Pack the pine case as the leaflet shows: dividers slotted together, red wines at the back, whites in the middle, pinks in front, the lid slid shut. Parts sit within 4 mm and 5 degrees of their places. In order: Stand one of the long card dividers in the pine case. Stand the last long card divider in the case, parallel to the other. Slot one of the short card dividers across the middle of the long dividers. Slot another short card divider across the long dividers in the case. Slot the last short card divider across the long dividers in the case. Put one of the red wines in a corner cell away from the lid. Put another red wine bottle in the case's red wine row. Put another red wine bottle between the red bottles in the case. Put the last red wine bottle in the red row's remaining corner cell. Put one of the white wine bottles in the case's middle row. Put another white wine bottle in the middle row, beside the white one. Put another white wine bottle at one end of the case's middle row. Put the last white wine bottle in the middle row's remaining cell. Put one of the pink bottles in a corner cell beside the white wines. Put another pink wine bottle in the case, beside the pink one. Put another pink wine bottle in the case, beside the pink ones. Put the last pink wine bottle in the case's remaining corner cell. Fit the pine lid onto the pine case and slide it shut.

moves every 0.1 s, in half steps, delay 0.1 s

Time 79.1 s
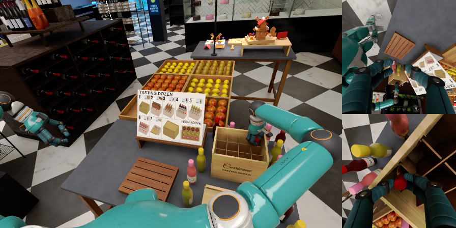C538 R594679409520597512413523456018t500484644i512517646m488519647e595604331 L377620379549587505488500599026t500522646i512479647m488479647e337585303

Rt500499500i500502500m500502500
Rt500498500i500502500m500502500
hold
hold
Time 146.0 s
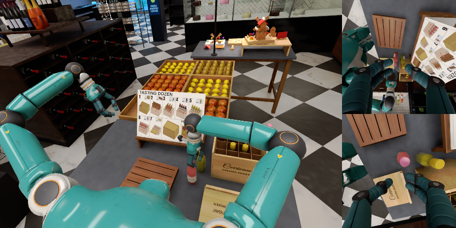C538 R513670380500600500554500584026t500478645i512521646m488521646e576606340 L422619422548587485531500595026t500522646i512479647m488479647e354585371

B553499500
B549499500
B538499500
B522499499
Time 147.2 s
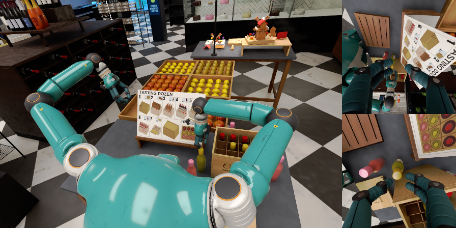C538 R522670402500600499554501584026t500478645i512521646m488521646e584607361 L431620445547587484531500595026t500522646i512479647m488479647e362585393

hold
hold
R497522497t500496500i500504500m500504500
R494542492
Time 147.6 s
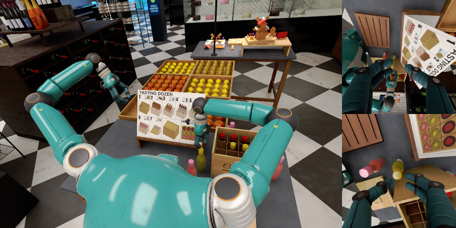C538 R521671402500600499554500584026t500478645i512521646m488521646e584607361 L431620445547587484531500595026t500522646i512479647m488479647e362585393

R495552493
R497546497i500502500
R499528498
R500510500
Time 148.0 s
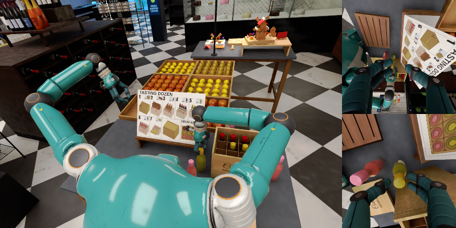C538 R521681400500600499554501584034t500474645i512525646m488525646e584612362 L431620445547587484531500595026t500522646i512479647m488479647e362585393

hold
hold
Rt500503500i500496500m500497500 L500500500
Rt500504500i500495500m500496500
Rt500504500
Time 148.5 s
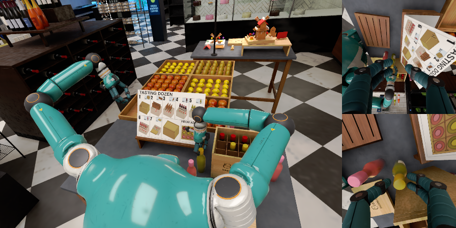C538 R521681401500600499554501584030t500476645i512523647m488523646e584613362 L430620445547587484531500595026t500522646i512479647m488479647e362585393

Rt500504500i500495500m500496500
Rt500504500i500495500m500496500
Rt500504500i500495500m500496500
Rt500504500i500495500m500496500
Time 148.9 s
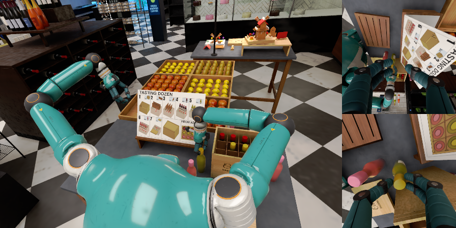C538 R521681400500600499554501584022t500480645i512518647m488520646e584613362 L430620445547587484531500595026t500522646i512479647m488479647e362585393

Rt500499500i500495500m500501500
Rt500505499i500496499m500497499
Rt500515494i500489496m500489496
Rt500525488i500483492m500482493
Rt500519492i500486494m500486495
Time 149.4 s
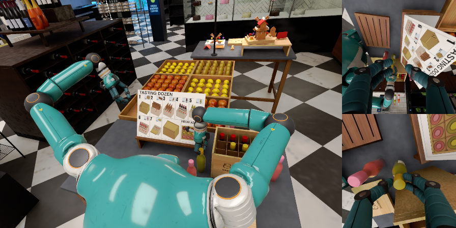C538 R521681401500600499554501584018t500482645i512515647m488518646e584613362 L430620445547587484531500595026t500522646i512479647m488479647e362585393

R500496500t500519492i500486494m500485495
R500486500i500485494
R500470500t500519492
R500454500t500522490i500483493m500482493
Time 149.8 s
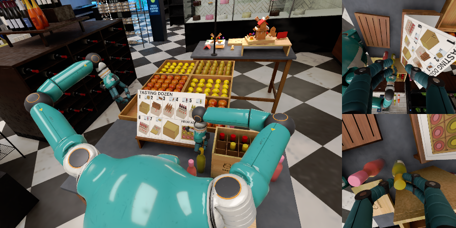C538 R521680401500600499554501584017t500482645i512515646m488518646e584611362 L431620445547587484531500595026t500522646i512479647m488479647e362585393

R500446500t500524488i500481491m500481492
R500462500t500526487i500480491m500479492
R498486501
R500498500500500500500
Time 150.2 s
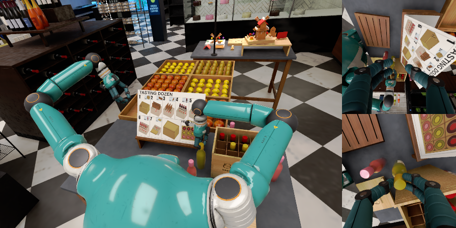C538 R521671400500600499554500584016t500483645i512515646m488517646e584608362 L430620445547587484531500595026t500522646i512479647m488479647e362585393

Rm500479491
R500492500
R500466500
R500436500
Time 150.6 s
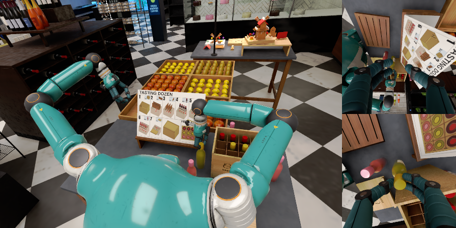C538 R521670400500600499554500584016t500483645i512515646m488517646e584606361 L431620445547587484531500595026t500522646i512479647m488479647e362585393

R498406501e496446491
R500386500e492436491
R501374502e491436489
R507376501e488442488
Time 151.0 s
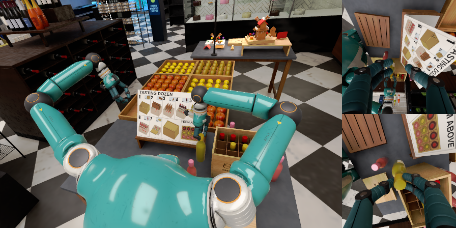C538 R521648401500600500554500584016t500483645i512515646m488517646e583594359 L431620445547587484531500595026t500522646i512479647m488479647e362585393

R527384508e496450480
R552398515e504460474
R579430521500500500500e517478469
R594460525502500499500e524480459
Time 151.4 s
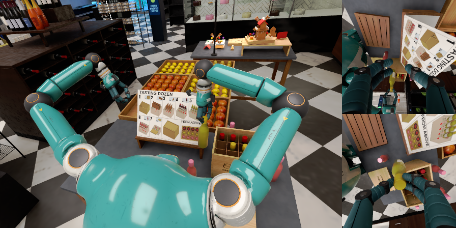C538 R529625403500600500554500584016t500483645i512515646m488517646e584585354 L430620445547587484531500595026t500522646i512479647m488479647e362585393

R586484524e522486464
R566496517
R542500512501500497500
R525498507
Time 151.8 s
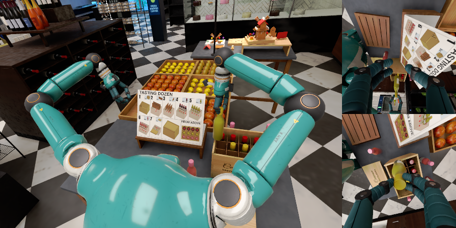C538 R546622408500600501554499584016t500483645i512515646m488517646e587584349 L431620445547587484531500595026t500522646i512479647m488479647e362585393

R512498503
R507500501
R503502501
R500504500
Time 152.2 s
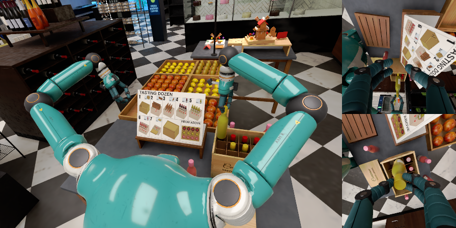C538 R548622408501600501554499584016t500483645i512515646m488517646e588585348 L431620445547587484531500595026t500522646i512479647m488479647e362585393

R497506499
R497506499
R500504500
R500502500
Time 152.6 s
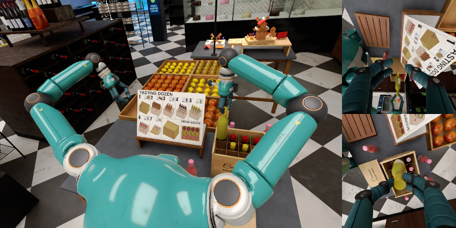C538 R548624408501600501554498584016t500483645i512515646m488517646e588585348 L431620445547587484531500595026t500522646i512479647m488479647e362585393

hold
hold
hold
hold
hold
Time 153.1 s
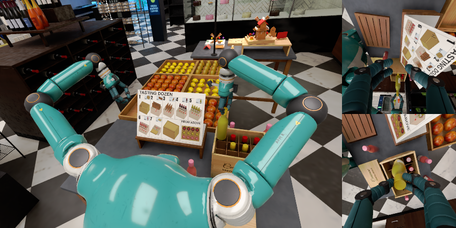C538 R548624408501600501554498584016t500483645i512515646m488517646e588586348 L431620445547587484531500595026t500522646i512479647m488479647e362585393

R499498498
hold
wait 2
R498528501499498498500
R498560501498498494500
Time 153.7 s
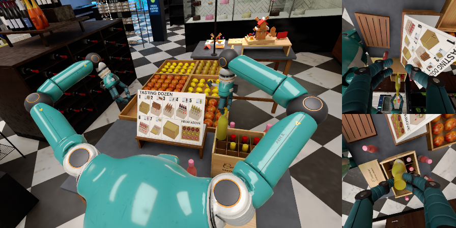C538 R548625408501600501554498584016t500483645i512515646m488517646e588586348 L431620445547587484531500595026t500522646i512479647m488479647e362585393

R498586501
R500598500
R502606499e513540501
R500606500e512540502
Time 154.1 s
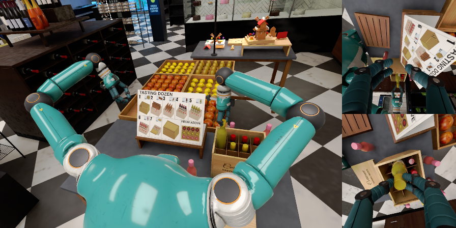C538 R548645408503600500554498584016t500483645i512515646m488517646e591593349 L431620445547587484531500595026t500522646i512479647m488479647e362585393

R499604498e509544505
R499604498e507546506
R500588500
R500570500
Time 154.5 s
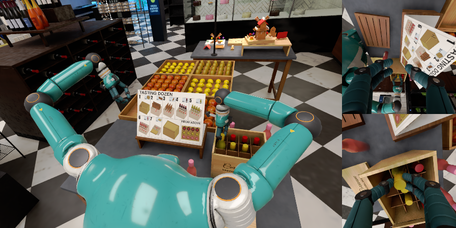C538 R548670409503600500554498584016t500483645i512515646m488517646e593605351 L431620445547587484531500595026t500522646i512479647m488479647e362585393

R499550498
R499532498t500525488
R500516500
hold
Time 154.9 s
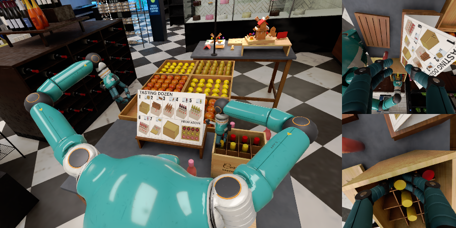C538 R548679408503600500554498584016t500483645i512515646m488517646e593609351 L431620445547587484531500595026t500522646i512479647m488479647e362585393

hold
hold
hold
R502498499
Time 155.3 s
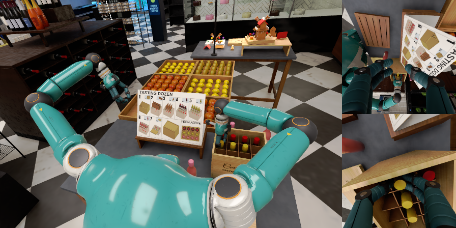C538 R548679408503600500554498584016t500483645i512515646m488517646e593609351 L431620445547587484531500595026t500522646i512479647m488479647e362585393

R502500499
hold
R500500500
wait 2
R500500500t500513495i500489496m500489496
Rt500500501i500499500m500499500
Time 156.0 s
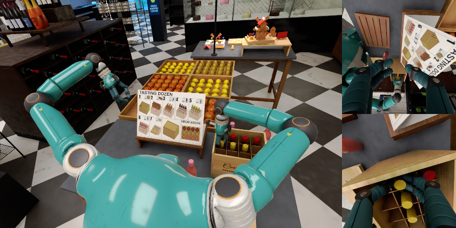C538 R548679408503600500554498584017t500482645i512515646m488518646e593609351 L430620445547587484531500595026t500522646i512479647m488479647e362585393

Rt500499500i500501500m500501500
Rt500498500i500503500m500503500
Rt500498499
hold
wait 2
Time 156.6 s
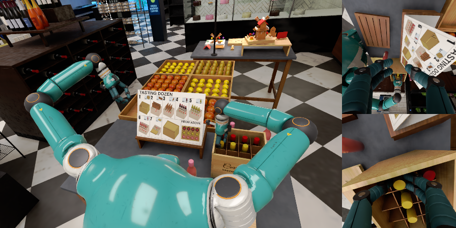C538 R548679408503600500554498584024t500479645i512518647m488521647e593609351 L431620445547587484531500595026t500522646i512479647m488479647e362585393

R500484500
R500456500t500501500
R508436499
R523430499500498500500i500502500
